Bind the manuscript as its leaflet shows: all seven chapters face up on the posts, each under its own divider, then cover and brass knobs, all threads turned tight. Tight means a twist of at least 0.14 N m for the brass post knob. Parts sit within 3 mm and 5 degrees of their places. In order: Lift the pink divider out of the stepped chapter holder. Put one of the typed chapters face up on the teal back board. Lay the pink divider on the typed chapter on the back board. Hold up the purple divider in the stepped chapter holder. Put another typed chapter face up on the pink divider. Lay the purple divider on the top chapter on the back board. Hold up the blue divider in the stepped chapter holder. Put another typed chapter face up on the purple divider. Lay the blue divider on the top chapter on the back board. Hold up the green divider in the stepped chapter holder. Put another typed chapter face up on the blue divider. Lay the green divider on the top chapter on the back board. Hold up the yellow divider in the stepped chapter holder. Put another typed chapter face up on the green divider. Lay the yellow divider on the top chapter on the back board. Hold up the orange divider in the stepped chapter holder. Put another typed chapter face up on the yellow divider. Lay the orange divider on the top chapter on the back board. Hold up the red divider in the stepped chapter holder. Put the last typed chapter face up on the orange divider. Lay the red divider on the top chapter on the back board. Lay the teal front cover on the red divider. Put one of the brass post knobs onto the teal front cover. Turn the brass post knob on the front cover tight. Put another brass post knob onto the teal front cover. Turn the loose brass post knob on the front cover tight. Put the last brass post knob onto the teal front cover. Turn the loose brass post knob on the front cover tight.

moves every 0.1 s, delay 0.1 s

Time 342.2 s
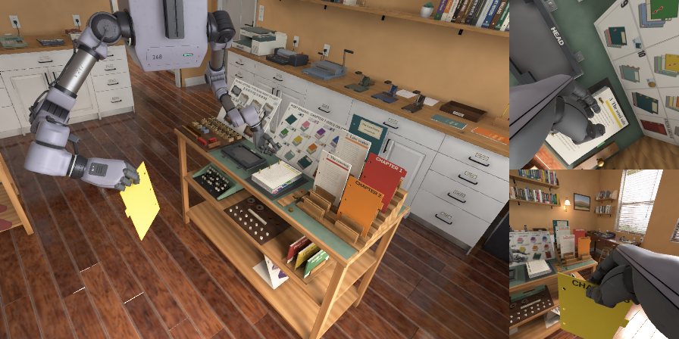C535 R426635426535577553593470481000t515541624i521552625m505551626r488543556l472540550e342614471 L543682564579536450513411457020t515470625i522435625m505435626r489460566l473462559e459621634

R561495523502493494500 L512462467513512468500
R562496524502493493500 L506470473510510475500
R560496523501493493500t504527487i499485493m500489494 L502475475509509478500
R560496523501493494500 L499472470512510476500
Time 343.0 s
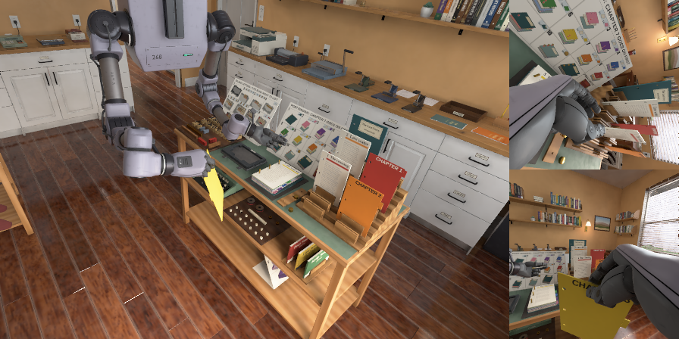C535 R478631444537568563588453499000t515541624i521552625m505551625r488543556l472540550e395626479 L545655537573496432440449439021t515470625i522435625m505435626r489460566l473462559e450629617

R560495523501493494500 L489478466513510479500
R560495522501493494500 L486479462515511478500
R558496521501494494500 L485481463515510478500
R553496520501495494500 L486485467513509481500
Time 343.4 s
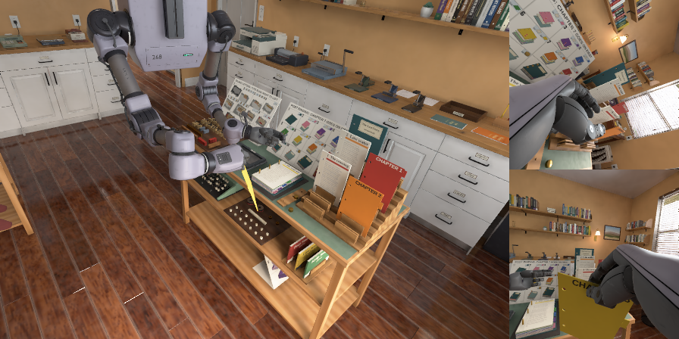C535 R503629454535563569583445508000t515541623i521552625m505551625r488543556l472540550e417618482 L539645522561491421421483441021t515470625i522435625m505435626r489460566l473462559e451632611

R543497516501496496500 L485488468514509482500
R533498513500497497500 L480487460517510478500
R521498507500498498500 L476487453520511475500
R510499503 L473490450522511474500
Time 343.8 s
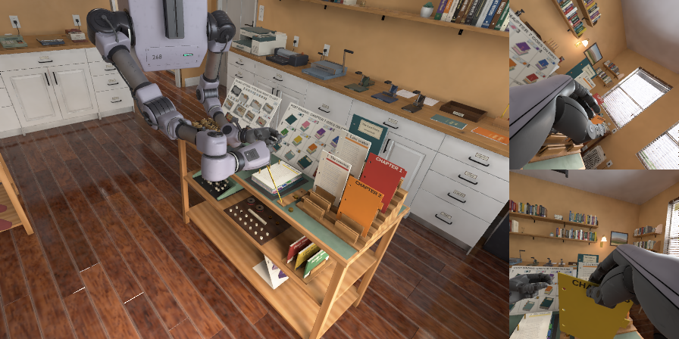C535 R520628461534561572579440513000t515541623i521552625m505551625r488543556l472540550e431606480 L531640507548493412415520452021t515470625i522435625m505435626r489460566l473462559e453634606

R502500500 L477494458519510478500
Rt504528486i499483492m500488493 L483496470514508483500
Rt504524489i499486494m500490495 L490498483508505490500
L496499492
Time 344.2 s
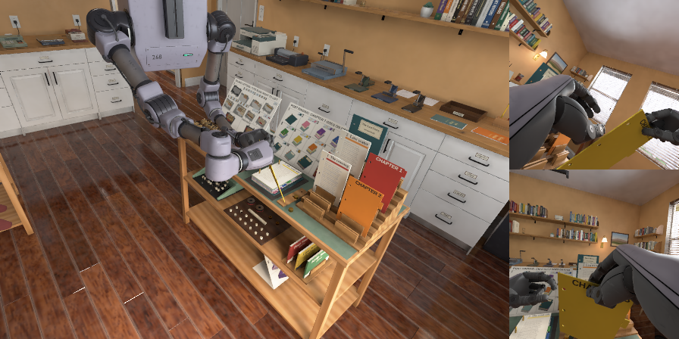C535 R521628461534560572579440513000t515541623i521552625m505551625r488543556l472540550e432604479 L522637491537502407421553470021t515470625i522435625m505435626r489460566l473462559e454636600

L499500498501501499500
hold
hold
hold
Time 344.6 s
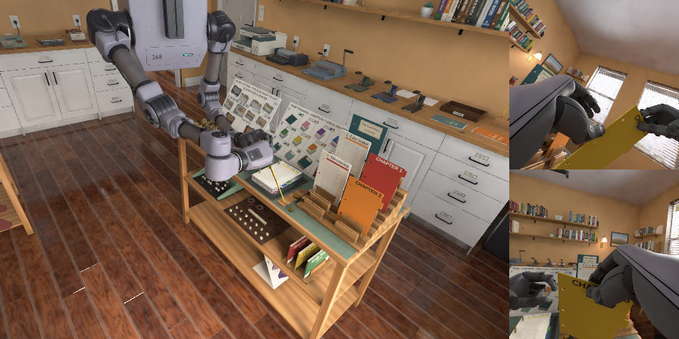C535 R521628461534560572579440513000t515541624i521553625m505551626r488543556l472540550e432604479 L521637490535503407421555472021t515470625i522435625m505435626r489460566l473462559e455636599

hold
R501500499
hold
hold
R500500500
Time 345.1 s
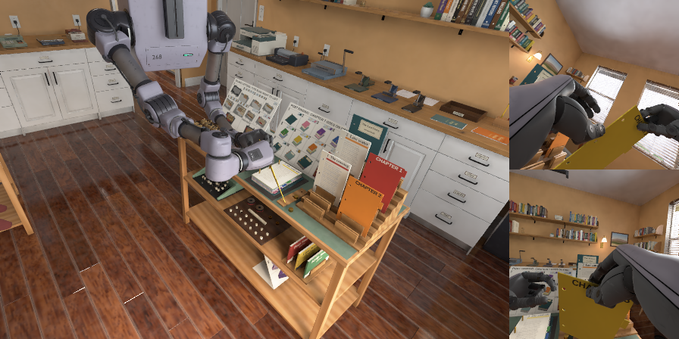C535 R522628461534560572579440513000t515541624i521553625m505551626r488543556l472540550e432604479 L521637490535503407421555472021t515470625i522435625m505435626r489460566l473462559e455636599

hold
L501500499
L501499495501500505500
L501499489503499510500
L502501483503498512500
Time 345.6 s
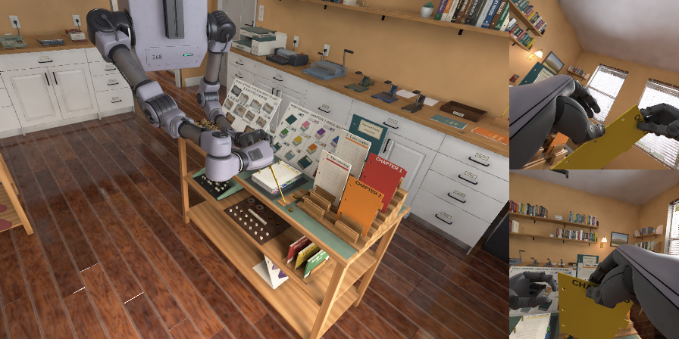C535 R522628461534560572579440513000t515541624i521553625m505551626r488543556l472540550e432604479 L521637489535504407420553472021t515470625i522435625m505435626r489460566l473462559e455636599

L503502479503499510500
L505502480502500507500
L504501484t500497500i500501500m500502500
L503502491t500493500i500505500m500506500
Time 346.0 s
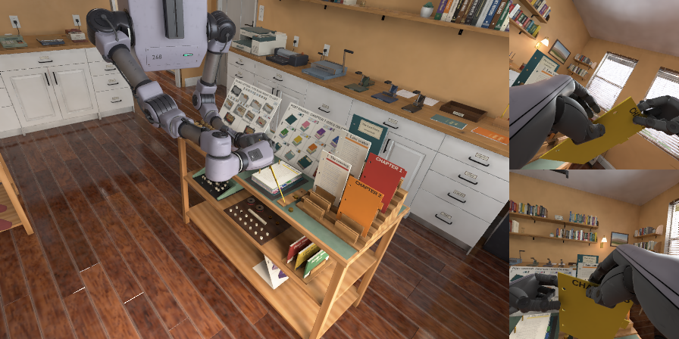C535 R522628461534560572579440513000t515541624i521553625m505551626r488543556l472540550e432604479 L523638481535513407413542473021t515470625i522435625m505435626r489460566l473462559e451636591

hold
Lt500494500i500505500m500506500
Lt500494500i500505500m500506500
Lt500495500i500505500m500506500
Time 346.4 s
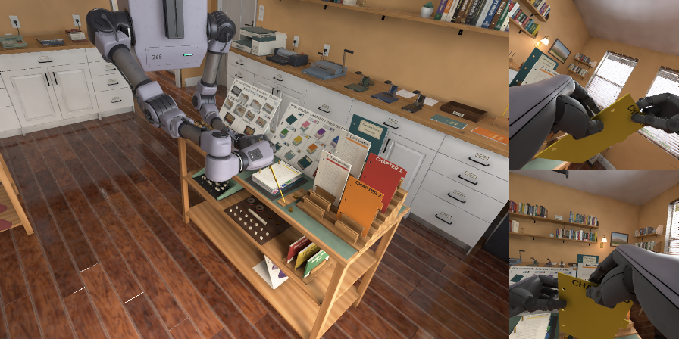C535 R522628461534560572579440513000t515541624i521553625m505551626r488543556l472540550e432604479 L523639479535513407413542473007t515463625i522440625m505442626r489460566l473462559e452637588

Lt500495500i499506500m500506500
Lt500498500i499506500
Lt500493498i500503499m500504498
Lt502479491i499508496m500510494r500500498l500500498
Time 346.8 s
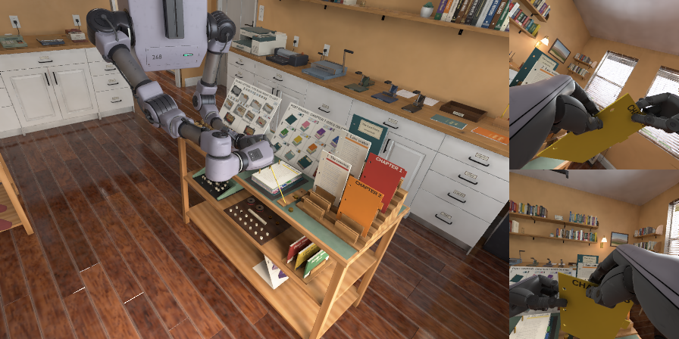C535 R522628461534560572579440512000t515541624i521553625m505551625r488543556l472540550e432604479 L523639479535513407413542473000t515461626i521447626m505447627r489460566l473462559e451637588

Lt505466482i499514492m500515490r500500497
Lt506463478i499517491m500518488r500500497l500500497
Lt506464480m500519489r500500497
Lt506465480m500519488r500500497l500500498
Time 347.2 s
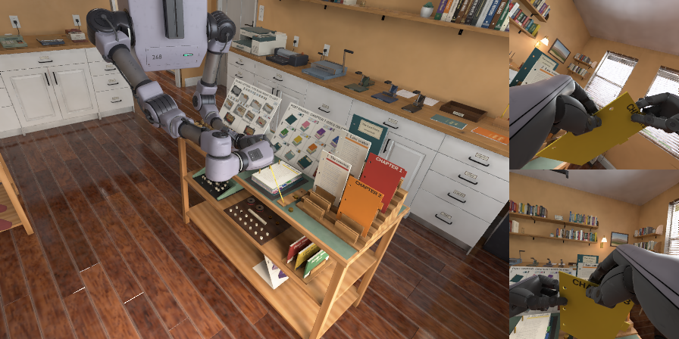C535 R522628461534560572579440512000t515541624i521553625m505551625r488543556l472540550e432604479 L523639479535513407413542473000t514457624i521447625m505447626r489460563l473462557e451637588

Lr500500497l500500498
Lr500500497l500500498
hold
Lr500499497l500499498
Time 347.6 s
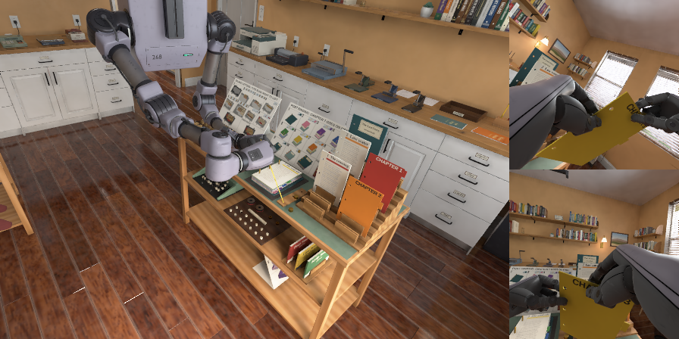C535 R522628461534560572579440512000t515541624i521553625m505551625r488543556l472540550e432604479 L523639479535513407413542473000t514457624i521447625m505447625r489460559l473462554e451637588

Rt502520492i499488495m500492496
Rt501508497i500495498m500497498
Rt500500499i500501500m500501500 Lr500499499l500499499
Rt500499500
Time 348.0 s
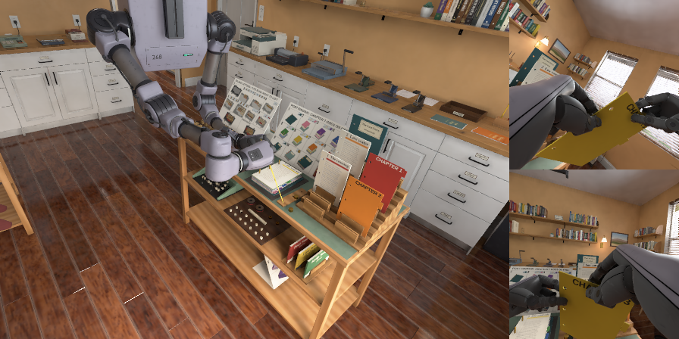C535 R522628461534560572579440512000t515540624i521554625m505551625r488543556l472540550e432604479 L523639479535513407413542473000t514457624i521447625m505447625r488459557l473461552e451637588

Ri500501500m500501500
Rt500499500m500501500 Lt507465480r500499499l500499499
Rt500498500i500502500m500503500
Rt500494500i501506500m500507500r500499502l500499502
Ri501507499m500508500r500498506l500499504
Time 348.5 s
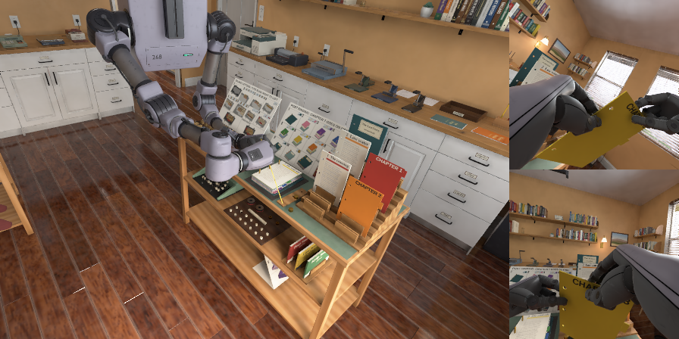C535 R522628461534560572579440513003t515537624i521557626m505554626r488543556l472540551e432604479 L523639479535513407413542473000t515457624i521447625m505447625r488457555l472460551e451637588

Ri500504499r500497507l500499504
Ri500501500m500502500r500498506l500499505
Rr500500504l500499504
Rr500500503l500499504
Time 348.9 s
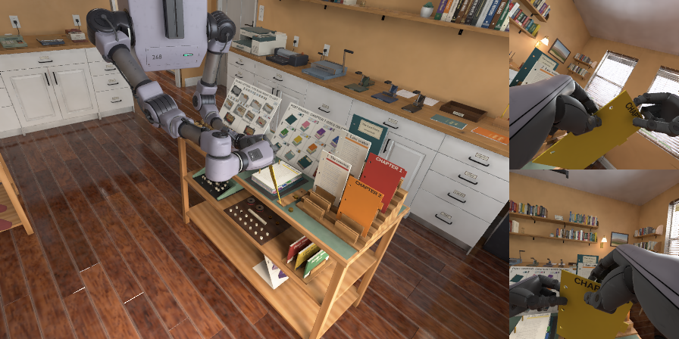C535 R522628461534560572579440513014t515533624i522562625m505561626r489540564l473539556e432604479 L523639479535513407413542473000t515457624i521446625m505448625r488457555l472460551e451637588

Rl500499502
R500499499r500500501
R498496495 L500503505
R494491489 L501507512499499501500
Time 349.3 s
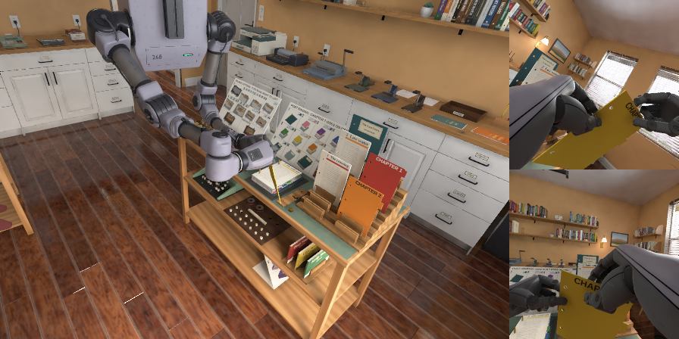C535 R522627460534560572579440512014t515532624i522562625m505561626r489540566l473538559e432604478 L523639480535513407413542473000t515457624i521446625m505448625r488457555l472460551e451637588

R488488483 L505510524496498507500
R481486479500501501500 L511512533492498514500
R467492477499504503500 L517515543487497523500
R454501480499505504500 L520516550484495528500
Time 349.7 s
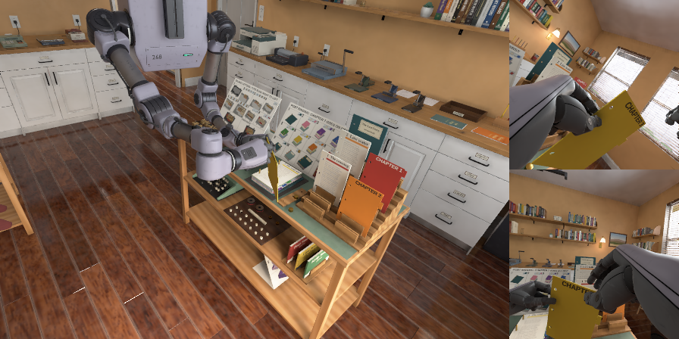C535 R515622453535561571580441512014t515532624i522562625m505561626r489540566l473538559e429604475 L527643490535511407409527469000t515457624i521446625m505448625r488457555l472460551e452636596

R445507482499506505500 L519518552484493531500
R440507481499507506500 L519520550483493531500
R440507480499507507500 L515517540486493525500
R440507480499507507500 L511514533489494520500
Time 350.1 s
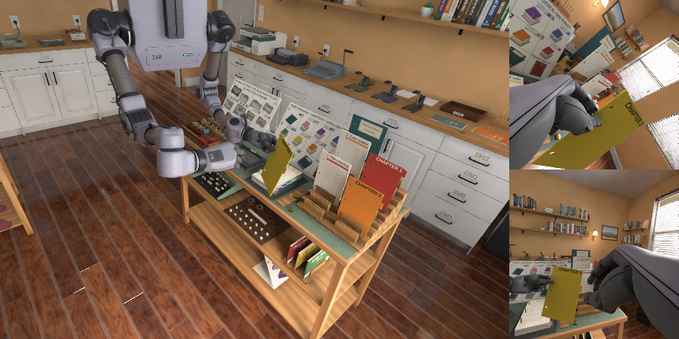C535 R492624445537566566585448505014t515532624i522562625m505561626r489540566l473538559e414617477 L535651511538506408410479461000t515457624i521446625m505448625r488457555l472460551e452633610

R440507479499507506500 L509516532489493520500
R441507480499506506500 L510519536487492523500
R440507480499506506500 L510523539486491525500
R440507480499507506500 L509524539487491525500
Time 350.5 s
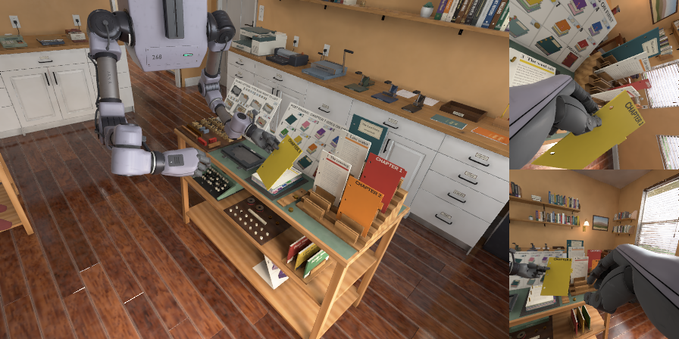C535 R467627436537570561590456497014t515532624i522562625m505561626r489540566l473538559e391624474 L540658526545504411426446460000t515457624i521446625m505448625r488457555l472460551e453629619

R439507480499507506500 L506522535488492523500
R439507480499507506500 L504519529490492520500
R440507480499507506500 L503522531489491522500
R440507479499507507500 L503528537487489526500
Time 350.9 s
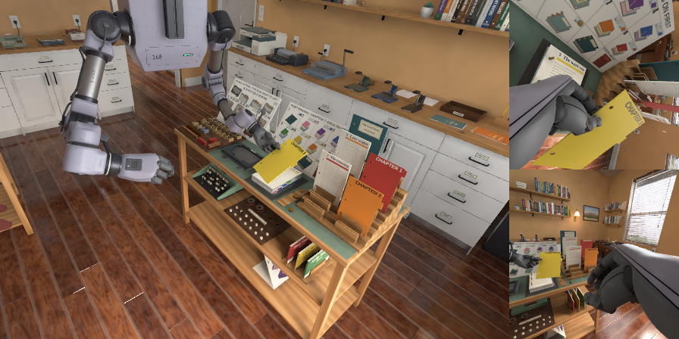C535 R441630428537575555592464488014t515532624i522562625m505561626r489540566l473538559e365622471 L543667540553506415452420464000t515457624i521446625m505448625r488457555l472460551e456624629

R441508480499507507500 L501533543486487530500
R442507480499507506500 L499535543486485531500
R441507480499507506500 L498534537488486527500
R439507479499507506500 L498532529490489522500
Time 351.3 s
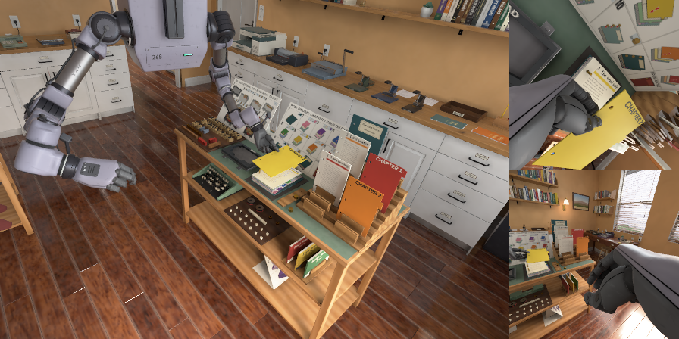C535 R416633420535579550594472479014t515532624i522562625m505561626r489540566l473538559e341611470 L544681557564515425496403478000t515457624i521446625m505448625r488457555l472460551e464616641

R441507480498507506500 L499527517494494513500
R441506480498507507500 L500523507498498506500
R445506481499507506500 L499517501
R452505483499506505500 L500510500
